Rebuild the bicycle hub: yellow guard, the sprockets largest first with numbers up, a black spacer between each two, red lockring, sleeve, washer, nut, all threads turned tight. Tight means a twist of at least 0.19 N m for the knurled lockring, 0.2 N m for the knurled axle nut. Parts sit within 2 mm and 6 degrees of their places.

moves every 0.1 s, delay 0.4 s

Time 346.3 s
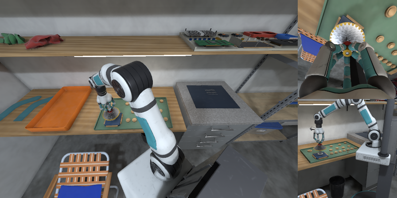C545 R420651376500600500597500476025t500480647i518493646m511517647r487516646l481494647e487544313

R502499500500447501500
R502499500500447500500
R501499500500448500500
R501499500500448500500
R502499500500448500500
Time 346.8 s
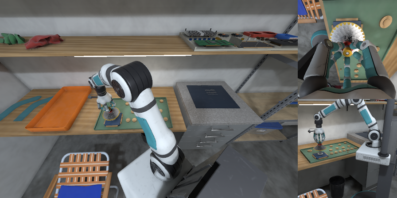C545 R420651376500600500567500574035t500475647i523492646m515521647r485520647l476492647e488544313

R502499499500447500500
R501499499500447500500
R501499500500448500500
R501499500500448500500
R501499500500448500500
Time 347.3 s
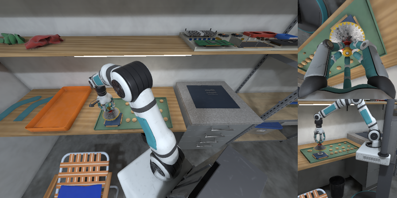C545 R420651376500600500476500597034t500475647i523492646m515521647r485520647l476492647e488544313

R501499500500447500500
R502499500500447500500
R502499500500448500500
R501499499500448500500
R501499499500447500500
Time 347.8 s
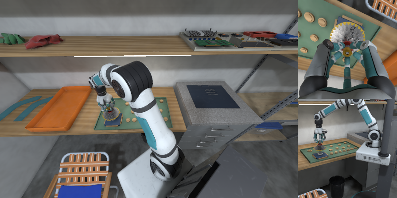C545 R420651376500600500406500535034t500475647i523492646m515521647r485520647l476492647e487544313

R501499500500447500500
R502499500500448500500
R502499500500448500500
R502499500500448500500
R501499500500448501500
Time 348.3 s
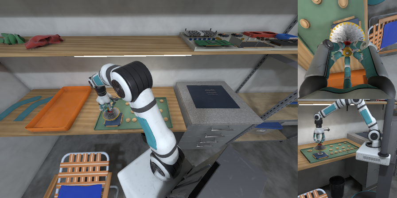C545 R420651376500600500419500442034t500475647i523492646m515521647r485520647l476492647e487544313

R501499499500447501500t500504500i498501500m498498500r502498500l503501500
R501499499500447500500t500507500i494502500m496495500r504495500l507502500
R502499500500454500500t500508500i491503500m495493500r506492500l509503500
R502499500500474500500i495502500m497496500r503495500l506502500
R502499500500491500500t500500499i495502500m497495500r504495500l506502500
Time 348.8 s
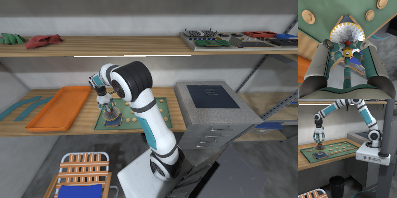C545 R420651376500600500492500400034t500475647i523492646m515521647r485520647l476492647e487544313

Rt500505498i496501498m498496498r504496497l506502497
Rt500509495i490503494m494491494r507491493l511505493
R501500500500507500500t500513493i485504490m491487490r510487490l516507489
R501499500500527500500i484504491m491486491
R502498500500544500500t500512494
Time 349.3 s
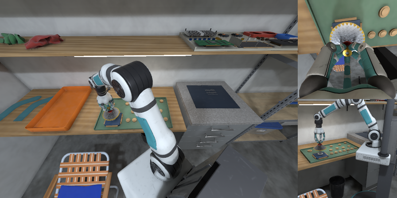C545 R420651376500600500553500415023t500480647i518495648m511516648r489515648l483494648e487544313

R502498499500552501500l515505491
R502498499500553500500r508486491
R502498499500553500500
R501498499500553500500
R501498499500553500500
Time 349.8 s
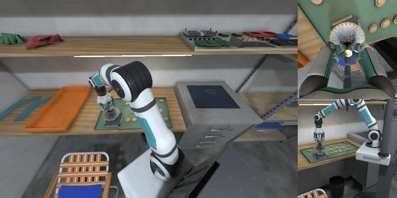C545 R420651376500600500520500402020t500482646i517494646m511515646r490515647l484495647e487544313

R501498500500553500500
R501498500500553500500
R501498499500552500500
R501498499500552500500
R501498500500553500500
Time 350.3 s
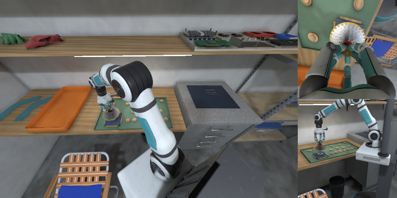C545 R420651376500600500430500429020t500482647i517494647m511515646r490515646l484494647e488544313

R501498500500553501500i485506491m492487492r507487492
R501498500500553501500
R501498500500553500500
R501498500500553500500
R501498500500553500500
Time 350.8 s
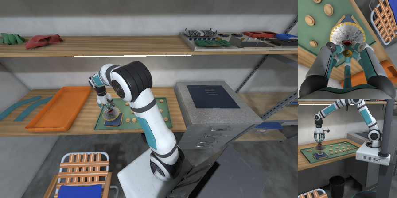C545 R420651376501600500402501518020t500482647i517494647m511515646r490515646l484494647e487544313

R501498500500553500500
R501498500500553500500
R501498500501553501500
R501498500501553500500
R501498500500553500500
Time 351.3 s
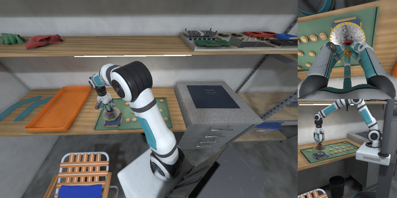C545 R420651376500600500461500592020t500482647i517495646m511515646r490514646l484494647e487544313

R501498500500553500500
R501498500500553500500
R501498500500552500500i485505491m493486491
R502498500500553501500
R502498500501553500500
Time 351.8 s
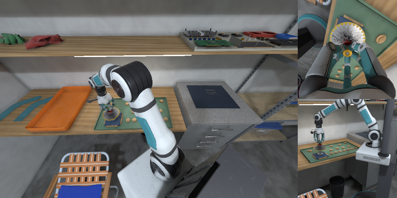C545 R420651376500600500563500578020t500482647i517495646m510515646r490514647l484494647e487544313

R502498500500553500500
R501498500500551500500t500510495i487504493m494488493r506488493l513505493
R502498500500535500500t500504498i494502497m497495497r503495497l505502497
Rt500499500i501500500m500499500r499500500l500499500
R502498500500501500500m500501500l499500500
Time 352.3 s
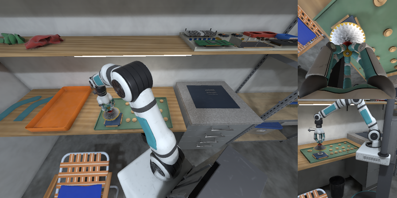C545 R420651376500600500600500501020t500482647i517495646m511515646r490515646l484494647e487544313

R501499500500497500500t500499500i501500500m500501500r499500500
R501499500500481500500m501501499r500501499l500500499
R501499500500461500500t500498499i502499499m502501499r499502499l498499499
R502499499500450500500t500495499i505498499m504504499r497505499l494498499
R502499499500448500500t500495500i505498500m503504500l493499499
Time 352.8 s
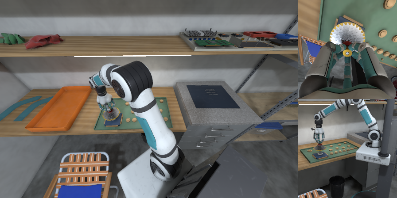C545 R420651376500600500589500453024t500480647i518494647m511517647r489516647l482494647e487544313

R502499500500448500500m502502501l496500500
R501499500500448500500r499501501
R501499500500447500500
R501499500500447500500l501500500
R502499500500448500500
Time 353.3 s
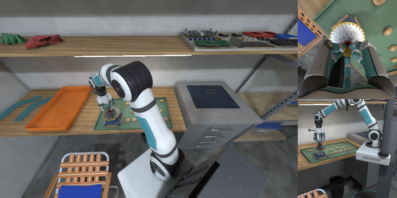C545 R420651376500600500596500528033t500476647i523493646m514520646r486520646l477492646e487544313

R502499499500448500500
R501499499500447500500
R501499500499447500500
R501499500499448500500
R502499500500448500500
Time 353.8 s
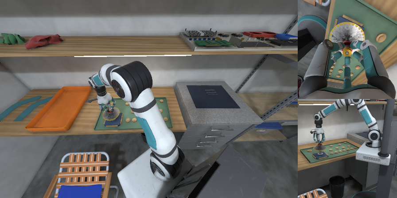C545 R420651376500600500540499592034t500475647i524492646m515520647r485521647l476492646e487544313

R502499500500447501500
R501499500500447500500
R501499500500448500500
R501499499500448500500
R502499499500448500500
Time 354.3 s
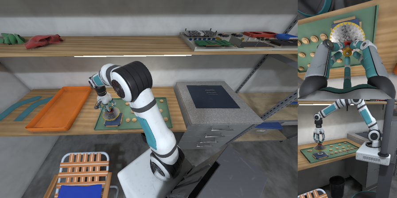C545 R420651376500600500447500585034t500475647i524492646m515520647r485521647l477492646e487544313

R502499500500447500500
R501499500500447500500
R501499500500448500500
R501499500500448500500
R502499500500448500500
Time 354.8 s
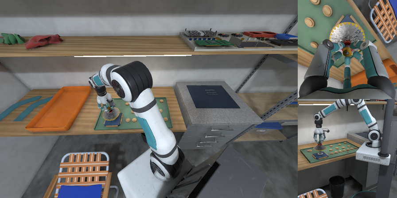C545 R420651376500600500400500503034t500475647i524492646m515520647r485521647l477492646e487544313

R502499500500448501500
R501499499500447501500
R501499499500447500500
R501499500500448500500t500504500i497501500m498497500r502497500l503501500
R502499500500448500500t500508500i494502500m495494500r504494500l506502500
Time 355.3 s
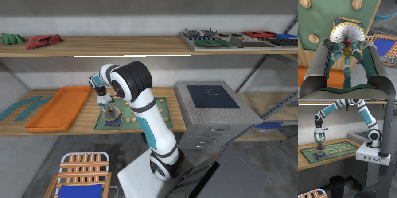C545 R420651376500600500449500414034t500475647i524492646m515520647r485521647l477492646e487544313

R502499500500457500500t500511500i490503500m494492500r506491500l509503500
R501499500500477500500t500506500i495502500m496495500r504495500l505502500
Rt500500499i495502500m499499499r504495499l500500499
Rt500505497i494501497m496494496r504494496l506502497
Rt500510495i489503494m492489493r508490493l511504494
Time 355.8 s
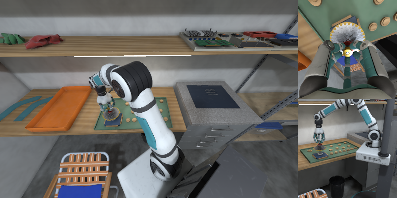C545 R420651376500600500534500406028t500478647i522493647m513518647r487519647l479493647e487544313

R501499500500510501500t500514493i484504490m489485490r511486490l516506491
R501499499500531501500
R502499499500547500500
R502499499500552500500r509486490l514505492
R501499499500552500500
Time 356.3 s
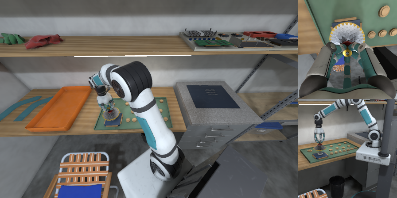C545 R420651376500600500551499414020t500483647i517495647m511515647r489515647l482494646e487544313

R501498499500553500500
R501498500500553500500
R501498500500553500500
R501498500500553500500
R501498500500553500500
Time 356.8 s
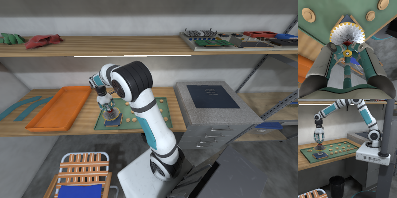C545 R420651376500600500477500403019t500483647i517495647m511514647r490514647l483494646e487544313

R501498500500552500500
R501498500500552500500
R501498500500553500500
R501498500500553501500
R501498500500553501500m488487491r509486491
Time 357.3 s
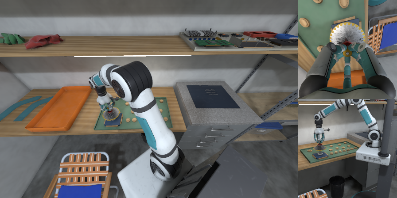C545 R420651376500600500406500465019t500483647i517495647m511514647r490514647l483494646e487544313

R501498500500553500500
R501498500500553500500
R501498500500553500500
R501498500500553500500
R501498500500552500500
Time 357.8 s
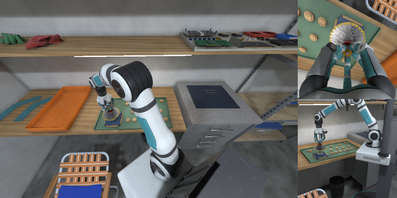C545 R420651376500600500419500558019t500483647i517495647m511514647r490514647l483494646e487544313

R501498500500552500500
R502498500500553500500
R502498500500553500500
R502498500501553500500
R502498500501553500500
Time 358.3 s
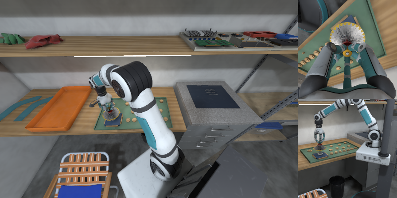C545 R420651376500600500513500599019t500483647i517495647m511514647r489514647l483494646e487544313

R502498500500553500500
R502498500500553501500i484504491m488487491l513507493
R502498500500552500500
R502498500500552500500
R501498499500549500500t500509495i488503493m491491493r507489493l511505494
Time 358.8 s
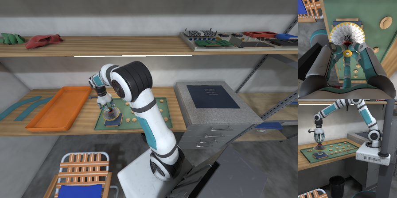C545 R420651376500600500585500553019t500483647i517495647m511514647r489514647l483494646e487544313

R501498499500531500500t500503499i496501498m497497498r503496498l504501498
Rt500499500i501500500m501500500r500501500l500499500
R502498500500500500500l499500500
R502499500500495500500t500499500m500501500r499500500l499500500
R501500500500477500500i500500499r499500499
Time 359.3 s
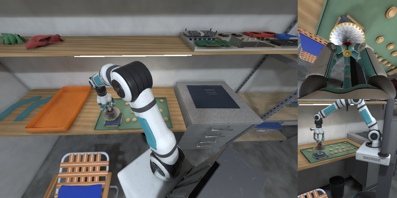C545 R420651376500600500592500461019t500483647i517495647m511515647r489514647l482494647e488544313

R501500500500458500500t500497499i503499499m501503499r498502499l497500499
R502499499500449500500t500494499i506497499m503505499r497506499l493498499
R502499499500448501500i506497500m503504499r497506499l495498500
R501499500500448501500t500497500i503498501r498503500l497499501
R501499500500447500500r500501500l500500501
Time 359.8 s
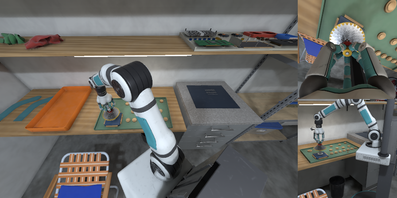C545 R420651376500600500594500466023t500481648i519495647m512516648r488516647l481493647e487544313

R501499500500447500500r501499500l501501500
R502499500500448500500i499501500r501499500
R502499500500448500500
R501499500500447500500
R501499500500447500500
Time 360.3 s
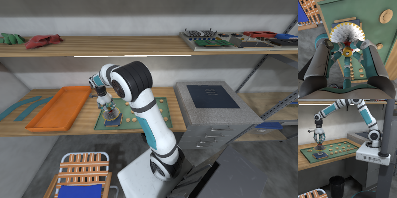C545 R420651376500600500576500566034t500475647i524492647m515520646r485521646l476492647e487544313

R501499500500448500500
R502499499500448500500
R502499499500448500500
R501499500500447500500
R501499500500447500500
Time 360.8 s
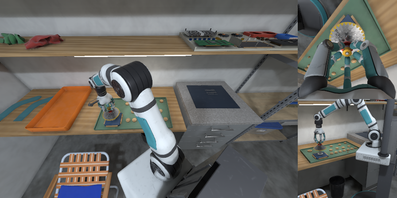C545 R420651376500600500488500599034t500475647i523493647m515520646r486520646l476492647e487544313

R501499500500448500500
R502499500500448500500
R502499500500447500500
R501499499500447500500
R501499499500448500500
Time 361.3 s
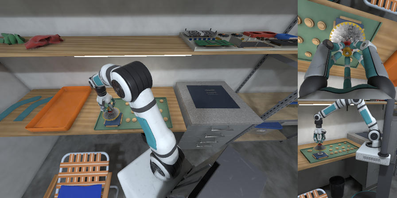C545 R420651376500600500416500554034t500475647i523493647m515520646r486520646l476492647e487544313

R501499500500448500500
R502499500500448500500
R502499500500448500500
R501499500500447500500
R501499500500447500500
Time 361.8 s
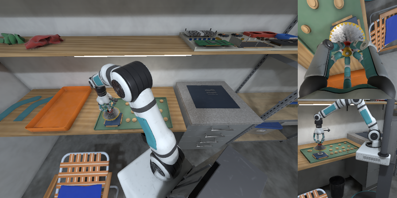C545 R420651376500600500412500452034t500475647i523493647m515520646r486520646l476492647e487544313

R501499499500448500500t500501500i499500500l501500500
R502499499500448501500t500505500i495501500m498497500r502497500l504501500
R502499500500448501500t500508500i492502500m496494500r504494500l507502500
R502499500500461500500t500505500i495502500m494492500r506492500l510503500
R501499500500482500500t500506500i494502500m497496500r503496500l505502500
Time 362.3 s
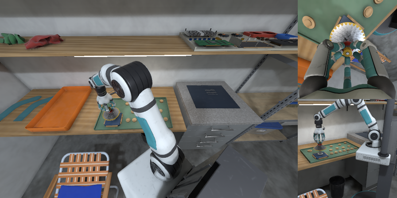C545 R420651376500600500481500402034t500475647i523493647m515520646r486520646l476492647e487544313

Rt500500499i499500499m497496500r500500499l501500499
Rt500504497i493501496m497496497r503496497l506502496
Rt500508495i487503493m494491494r507490494l512504493
R501499500500513500500t500512494i483505491m491488491r510486492l517506491
R501498500500534500500t500513494i482505490m490487491r511486491l518506490
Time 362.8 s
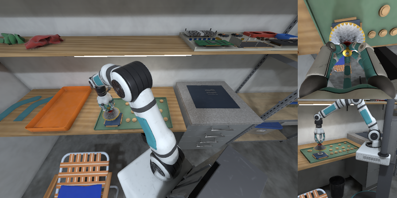C545 R420651376500600500552500415022t500481648i519495648m511515647r489515648l482494648e487544313

R501498500500548500500i482505489m490487490
R501498500500553500500t500513493i480506488m489486489r511485489l519505489
R501498500500553500500t500515492i477507486m486483487r513482487l522505487
R501498500501553500500t500517490i475508484m485482485r514480485l524506485
R501498500501553500500l524505485
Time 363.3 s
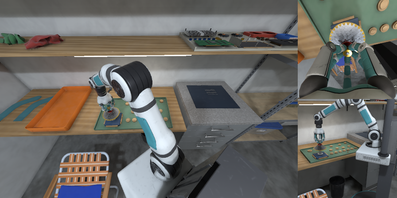C545 R420651376500600500531500405019t500483646i518495647m511514646r489514646l483495647e487544313

R501498500500553500500
R501498500500552501500i475507484
R501498500500552501500
R501498500500553500500
R501498500500553500500
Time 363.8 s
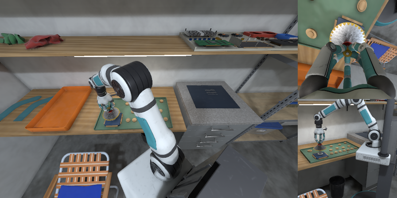C545 R420652376500600500438501421018t500483646i517495647m511513646r490514646l483495646e487544313

R501498500500553500500
R501498500500553501500
R501498500500553501500
R501498500500553500500
R501498500500552500500m484483485r514482485l524504485
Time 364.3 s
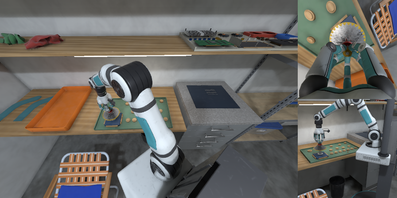C545 R420652376500600500401500517018t500483646i517495647m511513646r490514646l483495646e487544313

R501498500500552501500
R501498500500553501500
R501498500500553500500
R501497500500553500500
R501497500500553500500
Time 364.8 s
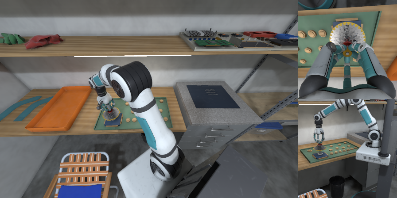C545 R420652376501600500450500587018t500483646i517495647m511513646r490514646l483495646e487544313

R502498500500553500500
R501497500501553500500
R501497500501553500500
R501497500500552501500
R502497500500552501500
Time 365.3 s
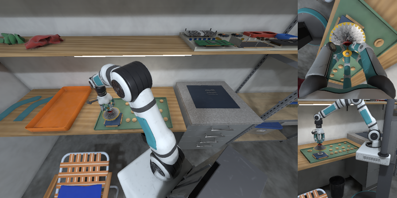C545 R420652376500600500544500590018t500483646i517495647m510514646r489514646l483495647e487544314

R501497500500553500500
R501497500500553500500
R501497500500546500500t500511494i483504490m490488491r510488491l517502491
R501497500500526500500t500503499i496501498m497497498r503497498l504501498
Rt500499500i501500500m500501500r499500500l499500500
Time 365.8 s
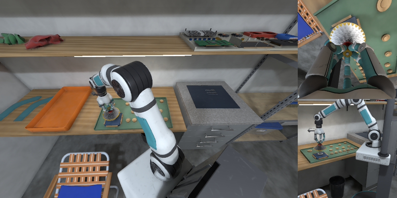C545 R420652376500600500600500504018t500483646i517495647m510514646r489514646l483495647e487544313

R502498499500499500500
R502499499500492500500t500499499m500500499r500500499
R502499500500473500500t500499499i500500499m500500499r500500499l500499499
R501499500500456500500t500497499i503499499m502502499r499503499l497499499
R501499500500449500500t500494500i505497499m504505500r497505500l494498499
